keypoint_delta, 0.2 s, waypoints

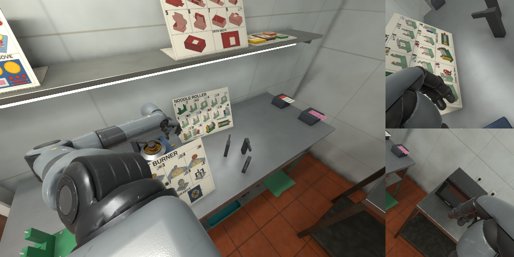R 566 182 -84, 0 100 0, 81 0 58, 96, tips 17 -13 122, 29 106 123, 6 107 125, -18 107 121. L -113 593 583, -9 100 -1, -72 -7 -69, 47, tips 16 -15 123, 26 -79 125, 6 -78 125, -13 -41 67. Base. Head 54 43. Camera 768, 0 68 73, 100 0 0

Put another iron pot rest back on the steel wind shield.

R500500500t500500500 L550501502499502506514501489t501501500i500500500m500500500r500500500 B500500500
